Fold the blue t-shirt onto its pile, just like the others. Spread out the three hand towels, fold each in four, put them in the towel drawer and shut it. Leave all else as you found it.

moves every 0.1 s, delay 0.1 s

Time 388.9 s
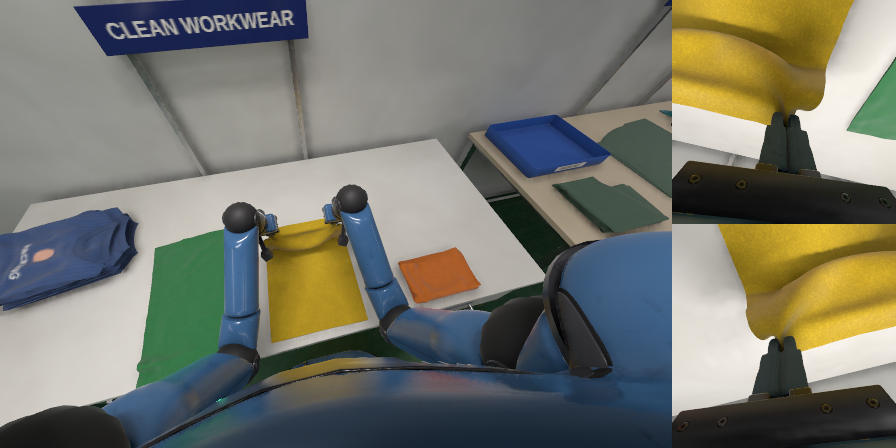C555 R498656363480589541403489476004e537645279 L447656352501589545402511481005e444645260 E488555

R507492470508500504500 L507492471508500500500
R506495472508500504500 L506495472508500500500
R506499473507500504500 L506499473508500500500
R506504474506500503500 L506504474507500500500
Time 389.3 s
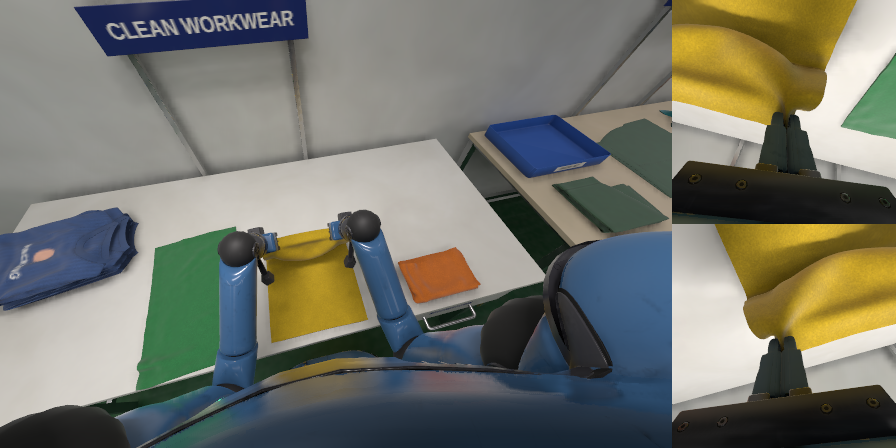C555 R501653350476582551404487475004e544649264 L450653339501583556402513483005e444649243 E488555

R505508475506500503500 L506508475507500500500
R505511475506500504500 L506511475507500500500
R506513476506500504500 L506513475507500499500
R506514476506500503500 L505514476507500499500
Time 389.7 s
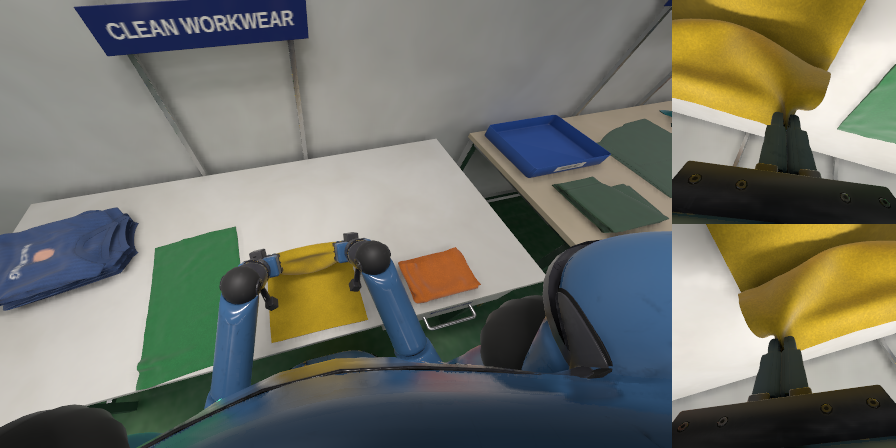C555 R503657339472576558405485474004e554649246 L452657328501576565402515484005e442649222 E488555

R505515475505500502500 L505515475506500500500
R505517474504499502500 L506517474504500500500
R506519474503499502500 L506519474503500500500
R506520475503500502500 L506520475503500500500
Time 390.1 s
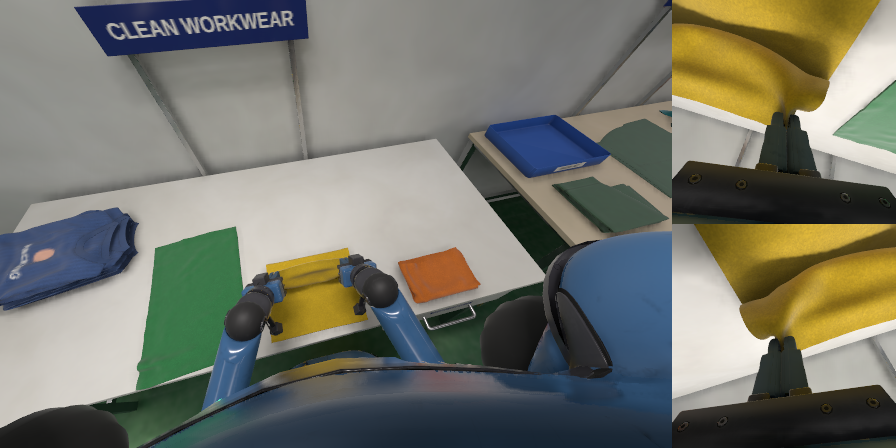C555 R506664328469571564405484472004e566645229 L455664317501571570402516485005e437645203 E488555

R505520475503500502500 L506520475504501500500
R505521475503500502500 L506521475504501499500
R505520477503500502500 L505520477503500499500
R505518479503500502500 L505518479503500500500
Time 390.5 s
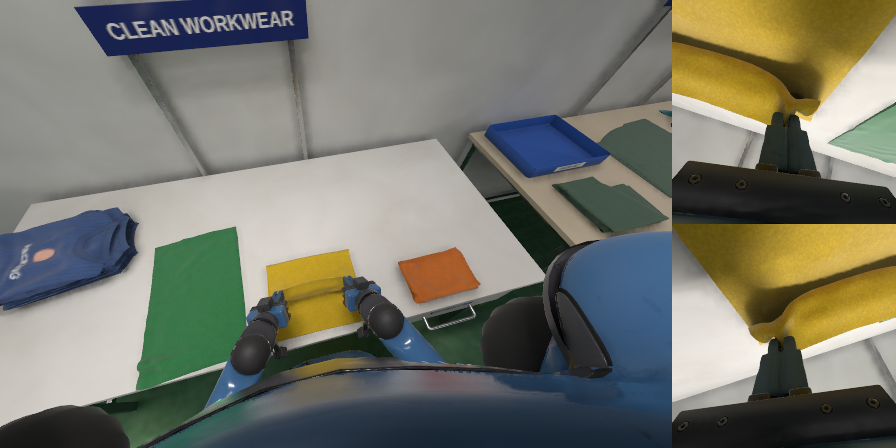C555 R508673317468567567406483472004e580637220 L457673306502567574402517487005e427637189 E488555

R505518479503500502500 L505518480503500500500
R504518480 L504518481503500500500
R503514484502499501500 L504514484
R502509489502500501500 L503509488502500500500
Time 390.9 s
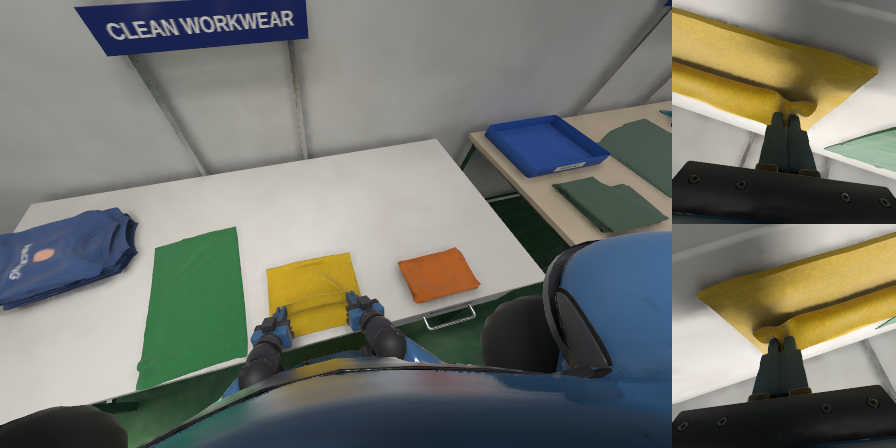C555 R510681308467564570406482471004e593631221 L459681297502564577402518487005e413632188 E488555

R501505494501500501500 L501505494
hold
hold
hold
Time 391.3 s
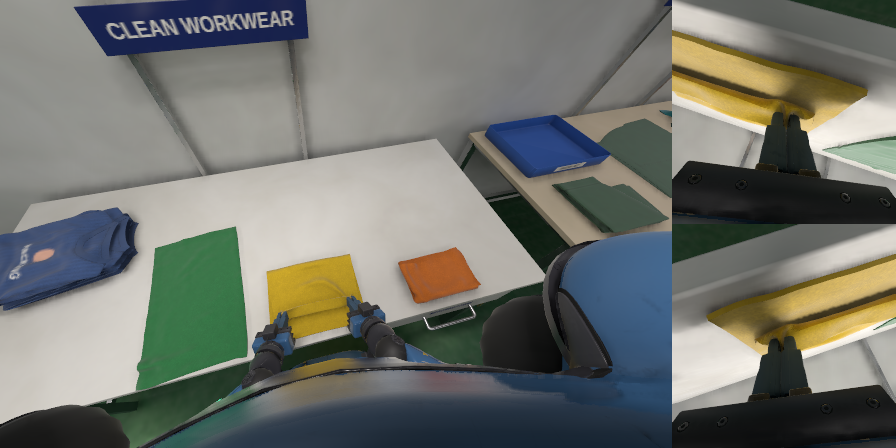C555 R511683306466562570406482471004e598630225 L460683295501562578402518487005e406631190 E488555

hold
R501500499 L500499498
R502499497500500500514 L500499497500500500509
R503498497499500500510 L498498496499500500500
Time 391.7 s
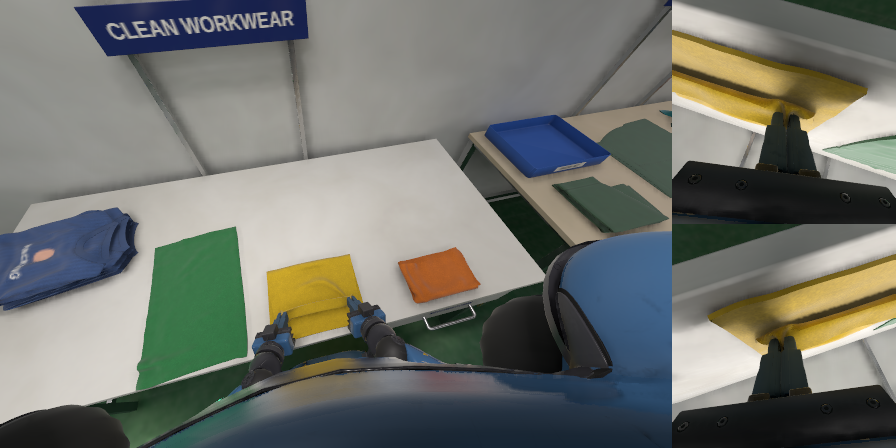C555 R511683306466562570406482471004e598630225 L460683294501562578402518487005e406631191 E488555

R504497497498500500518 L497498496498500499517
R505496496497500500500 L497497494497500499500
R506496495497499499522 L497495493497500500521
R505496495497499499500 L498495493497500499500
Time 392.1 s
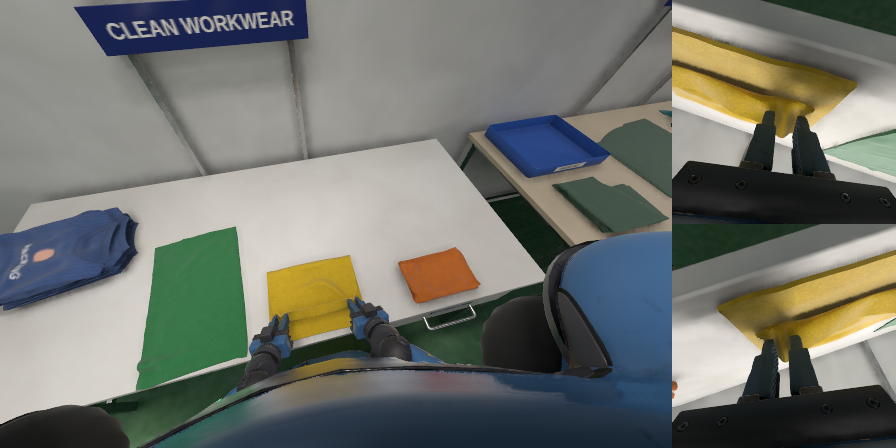C555 R513682304466565568406481471024e599628223 L458682292502565576403518487029e405629189 E488555

R505495495496500499505 L498495494496501499505
R505493496495501498500 L497494494495500500500
R504491497494500497506 L498491495493500500506
R503490497493500497500 L499490496492500500500
